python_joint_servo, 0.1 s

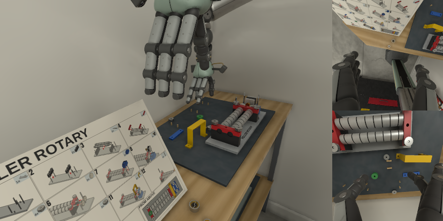R joints 87 32 -109 86 -71 5 61, 539 -189 163, -9 4 -99, 12 99 3, 91, tips 0 -55 145, 23 101 131, 0 54 146, -23 99 132. L joints 136 53 -124 133 -75 21 -106, 402 257 389, 0 -1 -100, 0 -100 1, 126, tips 0 76 145, 23 -74 147, 0 -74 147, -23 -74 147. Torso joints 934. Base. Camera 258 549 473, 50 -76 -43, -85 -52 -6
right.servo_j([1.519, 0.555, -1.897, 1.494, -1.234, 0.080, 1.058])
right.gripper.move(0.091)
right.move_thumb(0.000, -0.055, 0.145)
right.move_index(0.023, 0.101, 0.131)
right.move_middle(0.000, 0.054, 0.146)
right.move_ring(-0.023, 0.099, 0.132)
left.servo_j([2.365, 0.932, -2.168, 2.321, -1.308, 0.370, -1.843])
left.gripper.move(0.126)
left.move_thumb(0.000, 0.076, 0.145)
left.move_index(0.023, -0.074, 0.147)
left.move_middle(0.000, -0.074, 0.147)
left.move_ring(-0.023, -0.074, 0.147)
torso.move(0.934)
base.move(0.000, 0.000, 0.000)

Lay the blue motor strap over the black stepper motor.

right.servo_j([1.493, 0.393, -1.888, 1.318, -1.222, 0.080, 1.054])
right.gripper.move(0.093)
right.move_thumb(0.000, -0.056, 0.145)
right.move_index(0.023, 0.103, 0.128)
right.move_middle(0.000, 0.055, 0.146)
right.move_ring(-0.023, 0.103, 0.130)
left.servo_j([2.365, 0.933, -2.168, 2.321, -1.308, 0.371, -1.844])
